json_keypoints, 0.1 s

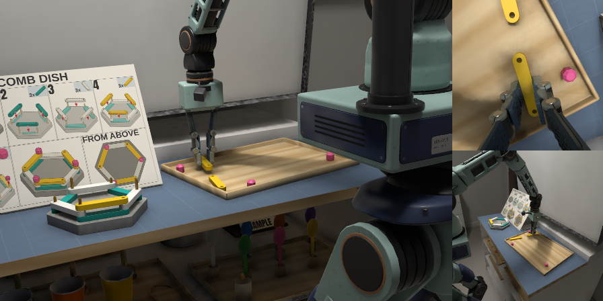R 578 114 40, 1 0 -100, 19 98 0, 17. Base. Camera -672 683 416, 86 -43 -26, -46 -89 -4
{"arm": {"points": [577.4, 114.7, 159.9, 574.8, 96.1, 40.0, 581.6, 132.3, 39.9]}, "base": [0.0, 0.0, 0.000]}

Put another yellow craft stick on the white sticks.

{"arm": {"points": [573.0, 121.1, 193.9, 572.1, 110.7, 73.9, 575.2, 130.5, 73.8]}}
